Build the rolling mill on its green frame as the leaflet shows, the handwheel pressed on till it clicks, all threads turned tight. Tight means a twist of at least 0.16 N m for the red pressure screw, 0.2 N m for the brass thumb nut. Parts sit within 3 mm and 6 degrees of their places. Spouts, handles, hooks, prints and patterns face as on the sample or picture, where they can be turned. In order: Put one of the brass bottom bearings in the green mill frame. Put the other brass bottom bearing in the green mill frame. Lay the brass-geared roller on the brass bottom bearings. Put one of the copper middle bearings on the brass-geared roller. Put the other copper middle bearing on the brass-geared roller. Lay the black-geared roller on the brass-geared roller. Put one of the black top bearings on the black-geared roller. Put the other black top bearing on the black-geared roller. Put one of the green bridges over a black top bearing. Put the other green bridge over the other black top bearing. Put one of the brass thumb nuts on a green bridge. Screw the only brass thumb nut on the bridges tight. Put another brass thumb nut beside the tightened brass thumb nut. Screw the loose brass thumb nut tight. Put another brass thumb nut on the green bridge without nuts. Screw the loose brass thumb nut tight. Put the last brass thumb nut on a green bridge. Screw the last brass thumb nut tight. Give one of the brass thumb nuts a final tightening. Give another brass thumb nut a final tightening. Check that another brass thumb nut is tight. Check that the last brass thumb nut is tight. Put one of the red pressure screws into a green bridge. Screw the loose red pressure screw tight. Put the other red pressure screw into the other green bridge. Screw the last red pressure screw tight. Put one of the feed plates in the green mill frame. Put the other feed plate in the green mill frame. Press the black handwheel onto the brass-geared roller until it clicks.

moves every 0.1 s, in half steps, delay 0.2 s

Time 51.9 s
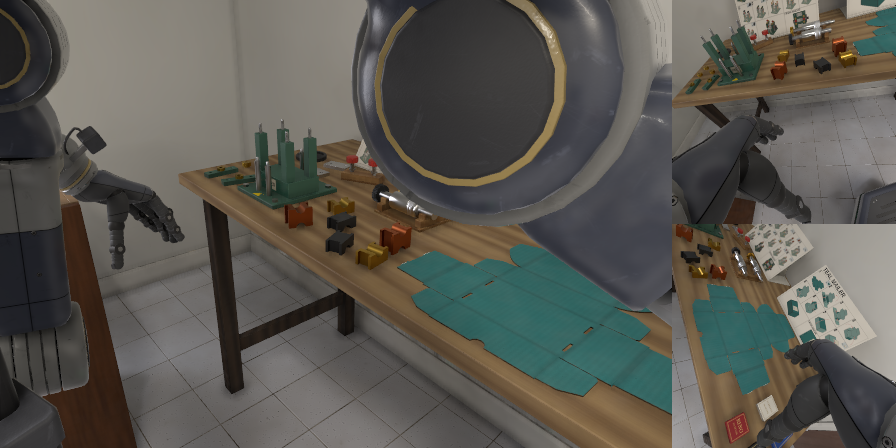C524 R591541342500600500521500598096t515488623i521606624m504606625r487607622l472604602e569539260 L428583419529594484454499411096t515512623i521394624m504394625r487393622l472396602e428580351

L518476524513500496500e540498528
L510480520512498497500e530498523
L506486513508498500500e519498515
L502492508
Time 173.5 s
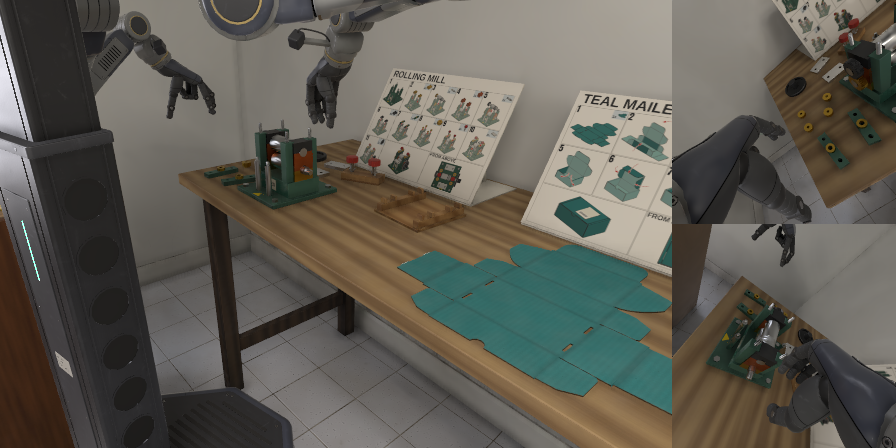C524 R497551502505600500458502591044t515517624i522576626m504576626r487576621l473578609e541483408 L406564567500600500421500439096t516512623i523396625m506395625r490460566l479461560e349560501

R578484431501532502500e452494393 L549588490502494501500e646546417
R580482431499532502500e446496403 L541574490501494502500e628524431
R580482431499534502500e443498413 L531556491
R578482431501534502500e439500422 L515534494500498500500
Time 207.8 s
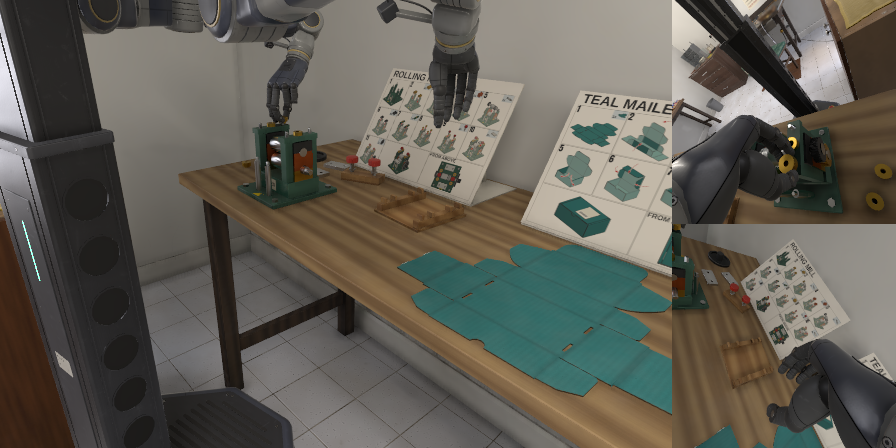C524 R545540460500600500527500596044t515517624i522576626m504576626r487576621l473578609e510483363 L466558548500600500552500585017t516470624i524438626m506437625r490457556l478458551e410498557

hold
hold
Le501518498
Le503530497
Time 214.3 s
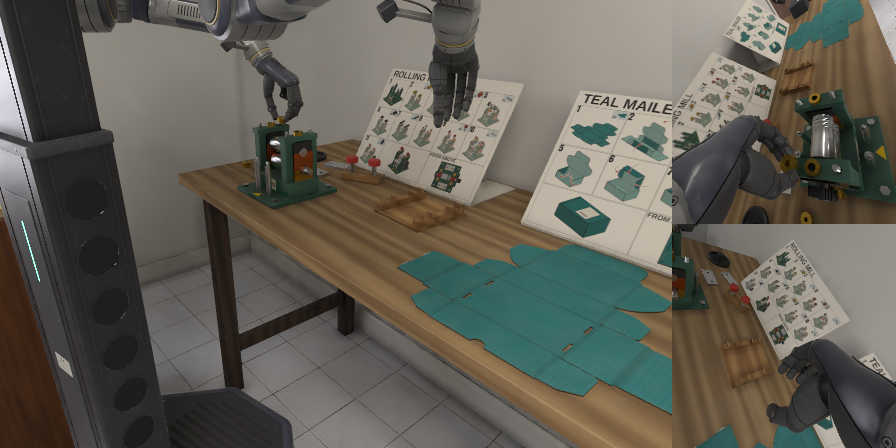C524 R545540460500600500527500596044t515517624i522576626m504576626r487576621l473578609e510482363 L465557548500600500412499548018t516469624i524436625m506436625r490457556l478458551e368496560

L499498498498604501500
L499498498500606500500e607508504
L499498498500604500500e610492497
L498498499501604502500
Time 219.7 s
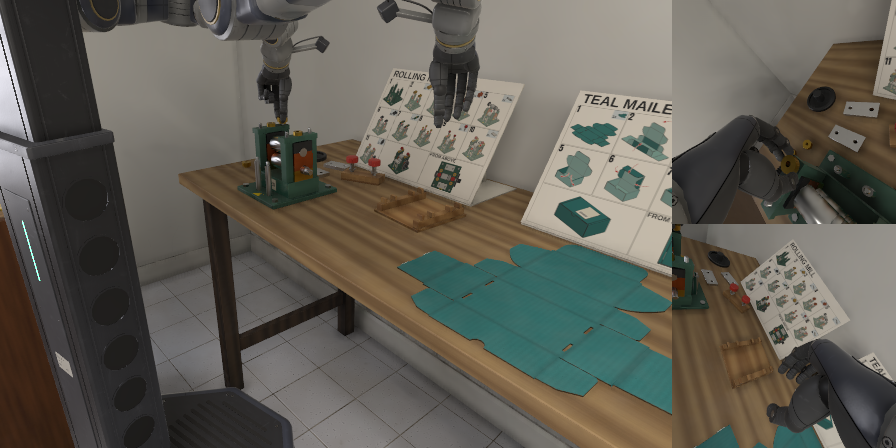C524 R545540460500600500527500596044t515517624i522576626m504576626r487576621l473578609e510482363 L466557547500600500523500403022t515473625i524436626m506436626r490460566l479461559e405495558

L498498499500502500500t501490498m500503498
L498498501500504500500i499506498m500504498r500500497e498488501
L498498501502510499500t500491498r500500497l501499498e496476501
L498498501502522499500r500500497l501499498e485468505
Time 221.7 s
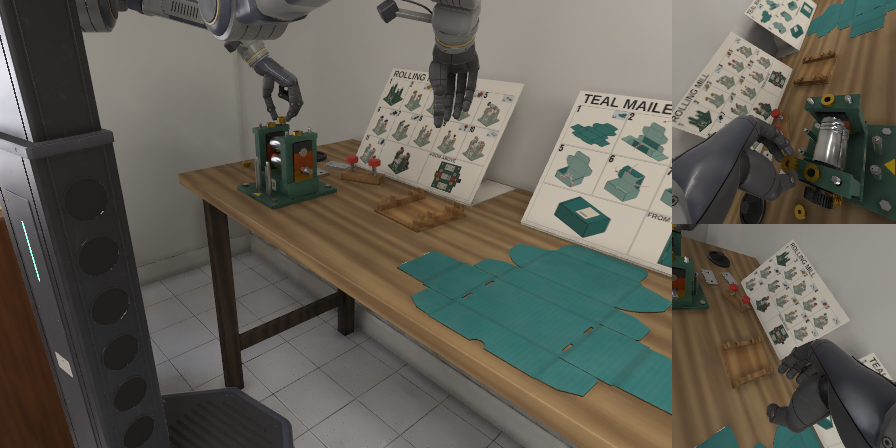C524 R545540460500600500527500596044t515517624i522576626m504576626r487576621l473578609e510483363 L466557548500600500403500524018t515470624i524437625m506437625r490457556l478459551e365489559

L498498499502596499500e562554511
L498498499500602500500
L499498498500604500500e596510507
L498498499500604500500t500488496
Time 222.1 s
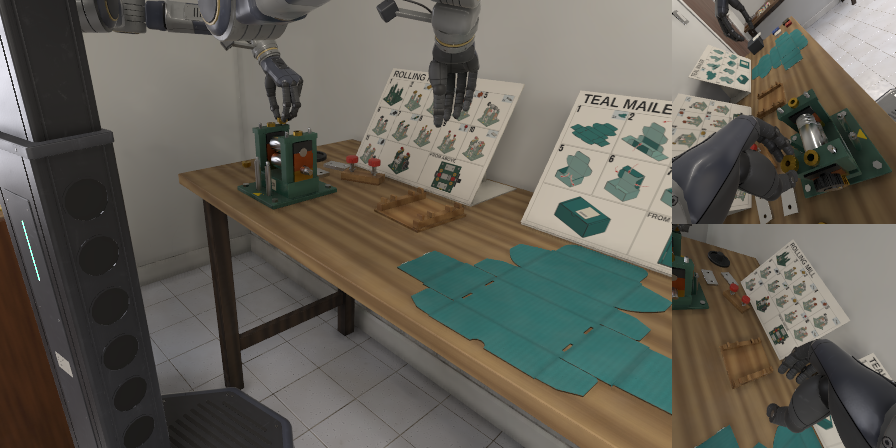C524 R545540460500600500527500596044t515517624i522576626m504576626r487576621l473578609e510482363 L466557548500600500440500580018t515470624i524437625m506437625r490457556l478459551e377501561

L497498497502604499500e609492495
L497498497502604499500
L498498499502596501500e597484482
L498498499502580501500t500487496m501504499
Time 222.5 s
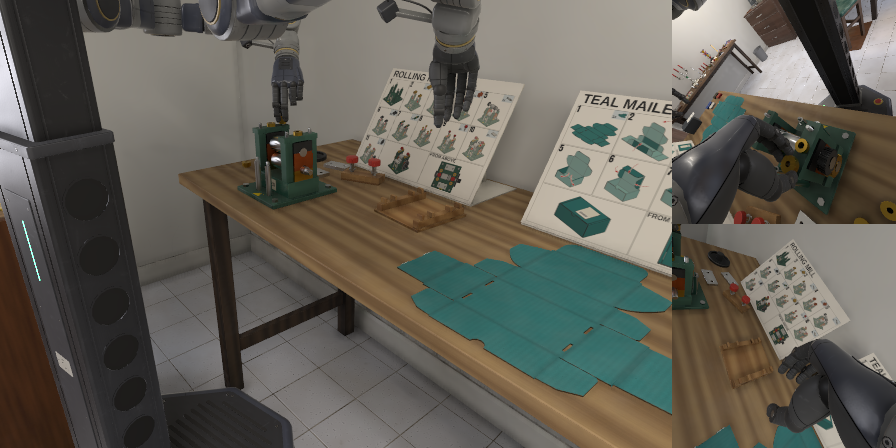C524 R545540460500600500527500596044t515517624i522576626m504576626r487576621l473578609e510482363 L466557547501600499514501599018t515471624i524437625m506437624r490457556l478459551e399500560

L498496499502556501500
L496496499502528499500
L496498499502508499500
hold
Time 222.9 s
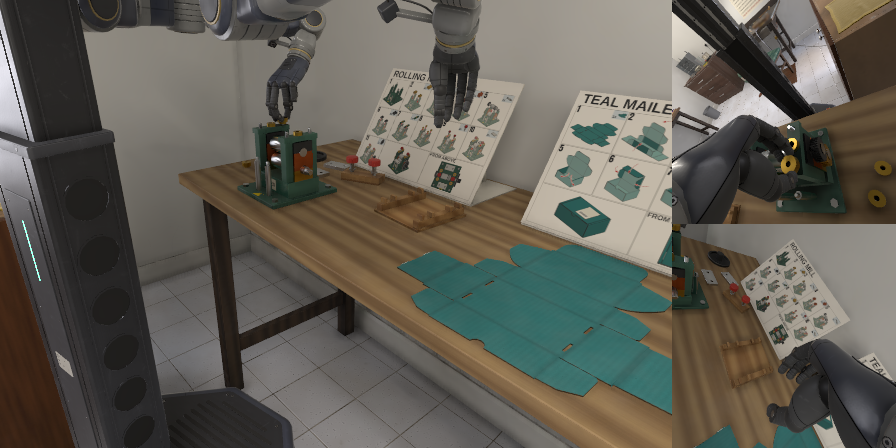C524 R545540460500600500527500596044t515517624i522576626m504576626r487576621l473578609e510482363 L466557547500600499554501584018t515471624i524437625m507437625r490457556l478459551e409499557

hold
hold
Le502506499
Le499522498
Lt500490498i499505498m500503499
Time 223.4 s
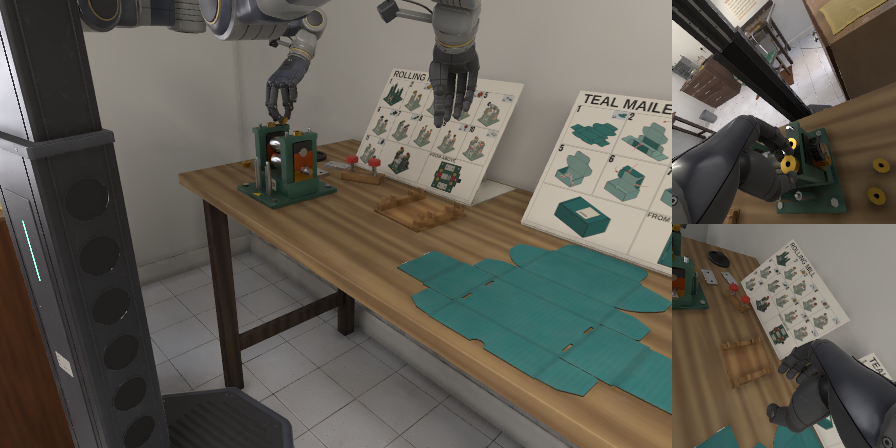C524 R545540460500600500527500596044t515517624i522576626m504576626r487576621l473578609e510482363 L466557547500600499554500584018t514471624i524437625m507437625r490457556l478459551e410499557

L498492499500496500500t500497500i500501500m500501500e498510499
L498490499500490500500t500501500i500499500m500499500e498510501
L496488499500478500500t500502500i500498500m500498500e485506505
L496492499502460499500t500504500i500496500m500496500e474504510
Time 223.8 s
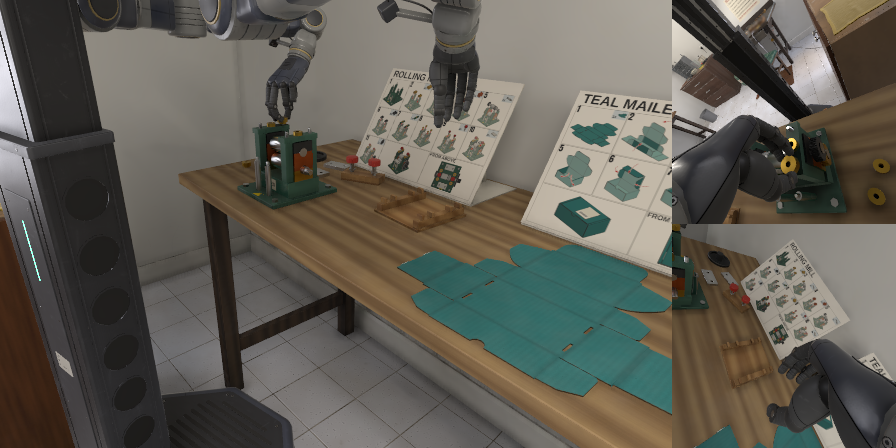C524 R545540460500600500527500596044t515517624i522576626m504576626r487576621l473578609e510483363 L466557547500600499552500585020t514472625i524437625m507437625r490457556l478459551e409503557

L496496501502432499500t500504500i500494500m500495500r500501502l500501501e446512514
L496500501500406500500t501503500m500496500r500502504l500501503
L496500501500396500500r500501503l501503504e401524511
L498498499499394498500r500501506l501501505
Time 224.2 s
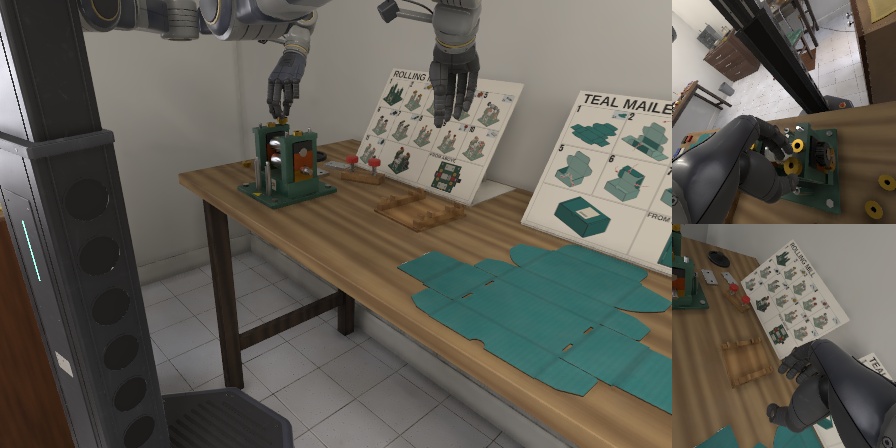C524 R545540460500600500527500596044t515517624i522576626m504576626r487576621l473578609e510482363 L466555547500600501524499597027t514475624i524433625m507433625r490457556l478459551e402504559

L497498497499394498500m500499500e395514498
L498498499499394498500r500500503l500500502
L498500499499398498500r500500502l500500502e411492489
L498500499499402498500r500500502
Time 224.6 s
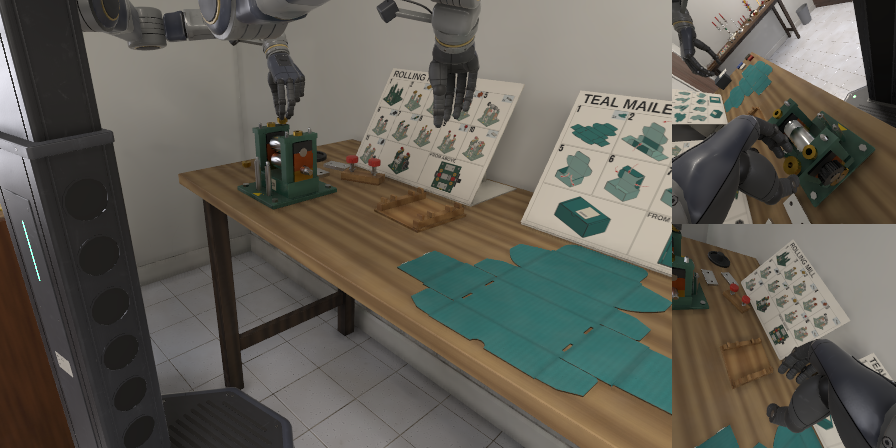C524 R545540460500600500527500596044t515517624i522576626m504576626r487576621l473578609e510483363 L465555548499600500439499579030t515476624i524430625m507430625r490459563l479461557e374508560

L498498499500414500500l500500502
L499498498500426500500r500501501
L499500498499430498500e490444501
L498500499500430500500
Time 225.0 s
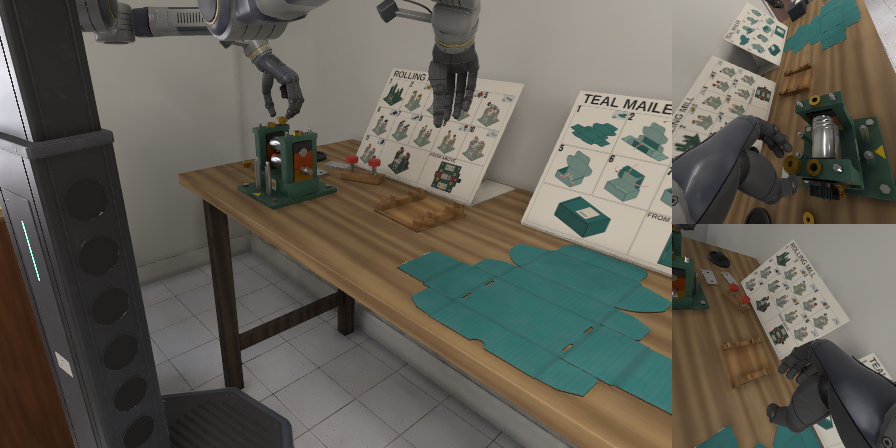C524 R545540460500600500527500596044t515517624i522576626m504576626r487576621l473578609e510483363 L465555548500600501402499522031t515476624i524430625m507430625r490459565l478461559e363502558

L497500497498432501500
L499498498500430500500
L500500500500422500500
L500498500499414498500
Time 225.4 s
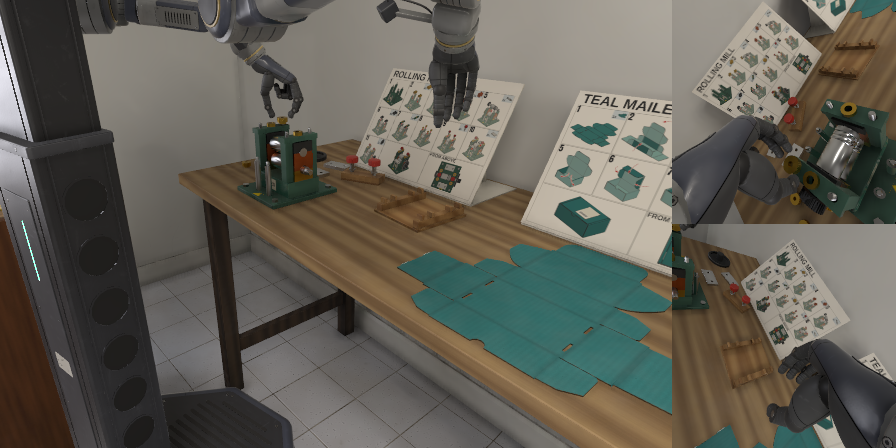C524 R545540460500600500527500596044t515517624i522576626m504576626r487576621l473578609e510483363 L465556547499600500404499471031t515476624i524430625m507430625r490460566l478461559e365495559

Re502500499 L500498500501406498500e588512514
L498498501502398499500
L500500500501394502500e623520499
L498500499499392502500e621500491
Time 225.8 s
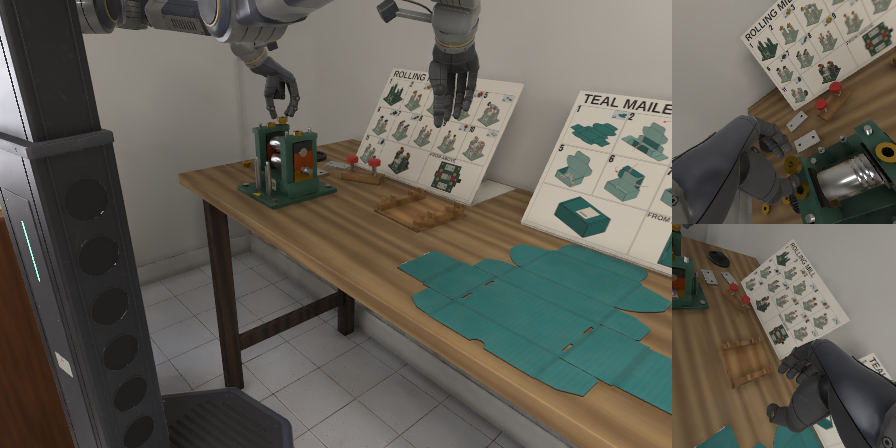C524 R545540460500600500527500596044t515517624i522576626m504576626r487576621l473578609e510483363 L466555547501600500443500418031t515476624i524430625m507430625r490460566l478461559e383498561

L497504497501406502500e604472486
L498508499501432502500e573468487
L496508499501460502500e539476491
L494506500500484500500
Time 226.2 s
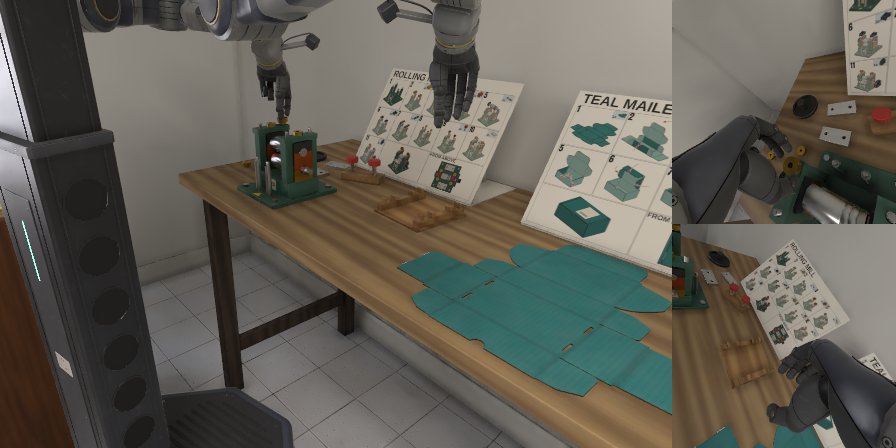C524 R545540460500600500527500596044t515517624i522576626m504576626r487576621l473578609e510483363 L466556547500600500511500401031t515476624i524430625m507430625r490460566l478461559e403495559

hold
hold
hold
Lt500495500i500505500m500505500
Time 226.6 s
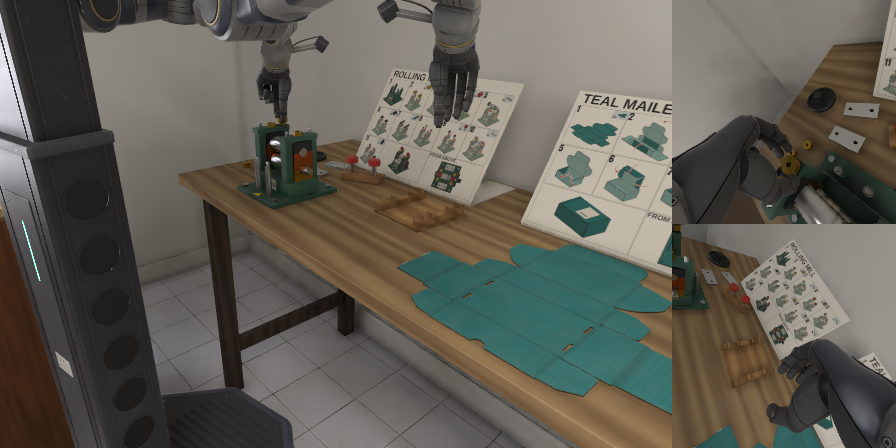C524 R545540460500600500527500596044t515517624i522576626m504576626r487576621l473578609e510483363 L465557547500600500523500403031t515476624i524430625m507430625r490460566l478461559e405494558

hold
Lt500495500i500505500m500505500
Lt500501500i500505500m500505500
Lt500501500i500505500m500505500
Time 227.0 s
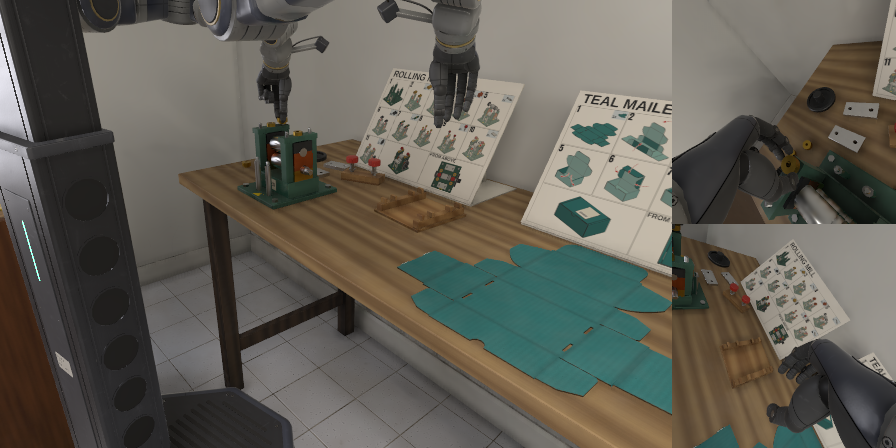C524 R545540460500600500527500596044t515517624i522576626m504576626r487576621l473578609e510483363 L466557547500600500523500403022t515472625i524435625m507435625r490460566l478461559e405494558

Lt500498500i499501500m500501500
Lt501491498i499502499m499502499r500500499l501500499
Lt501485496i499504498m499504498r500500497l501500497
L498500499500502500500t501484495i499507497m499506497
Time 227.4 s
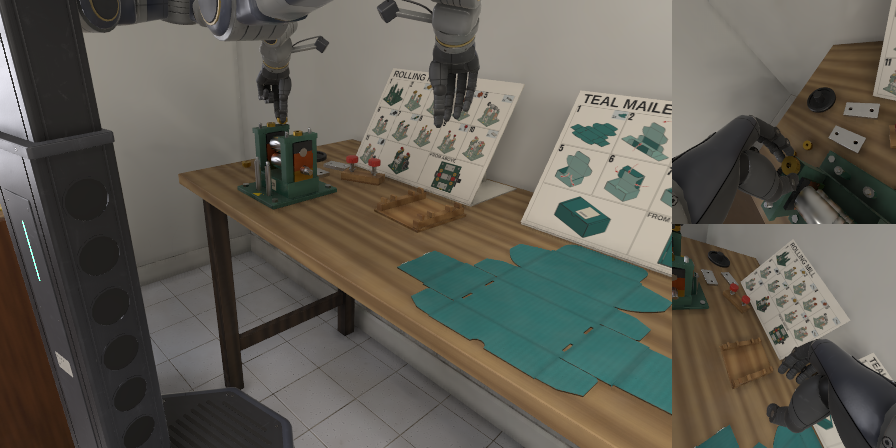C524 R545540460500600500527500596044t515517624i522576626m504576626r487576621l473578609e510483363 L466557548500600500523500403021t515473625i524437626m506437626r490460565l479461559e405494558

L498500501500504500500t501486496i499507498m500506497r500500497l501500497e498488501
L498498501500512500500i499508498m500507497r500500497e492472502
L498498501500526500500t502486496r500500497l500500498e484466503
L498500501500546500500r500500497l500500498
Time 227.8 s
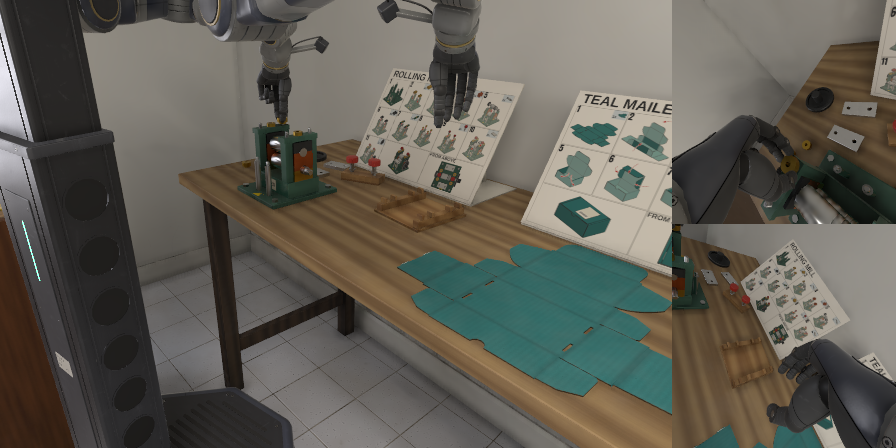C524 R545540460500600500527500596044t515517624i522576626m504576626r487576621l473578609e510483363 L466557547500600500518500402018t515470624i524437625m506437625r490460562l479461556e405491558

L498498501498574499500
L498498501498596499500r500499498l500499498
L496498501499604498500
L498500499502602499500e395484498
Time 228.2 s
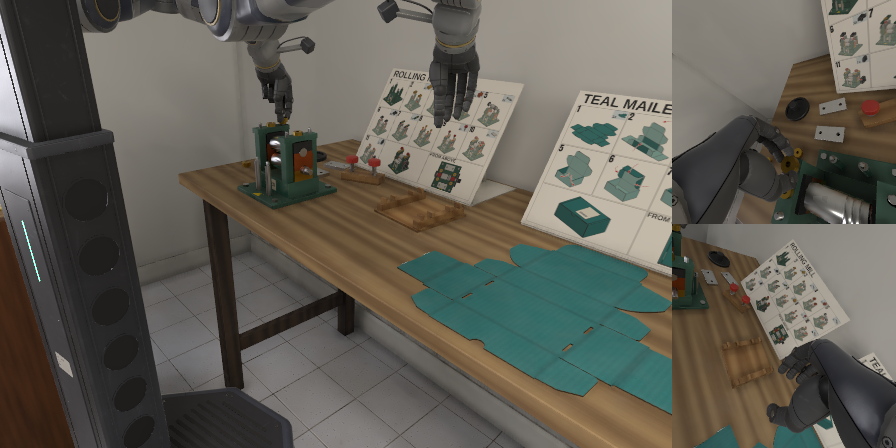C524 R545540460500600500527500596044t515517624i522576626m504576626r487576621l473578609e510483363 L466557547500600499467499406018t516471624i524438625m506438625r491460559l479461553e391487561

L498500499502596499500t500486496r499499498l500499499
L498500499499588498500e429474486
L498500499498574499500
L498498499498562499500t499486496i498507498r500498499l500499499
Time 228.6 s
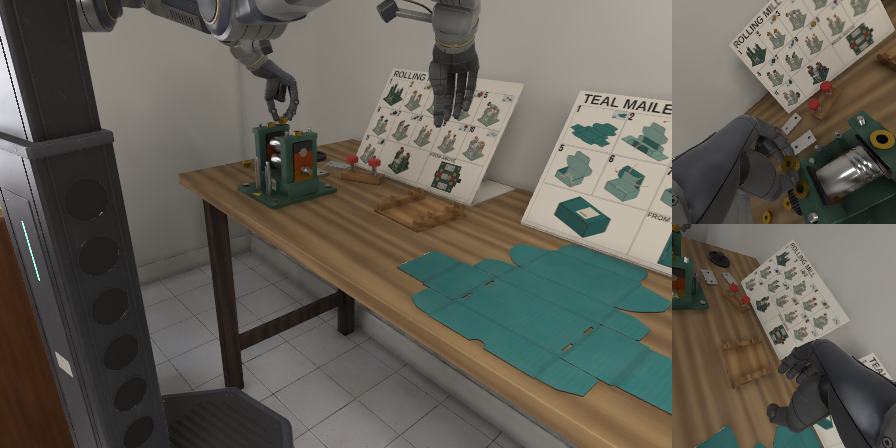C524 R545540460500600500527500596044t515517624i522576626m504576626r487576621l473578609e510483363 L466557547499600500412500452017t516470624i524437625m506438625r490459557l478459552e371482559

L498500499500558500500
L498500499500558500500
L498500501500558500500e487534504
L498498501499558498500
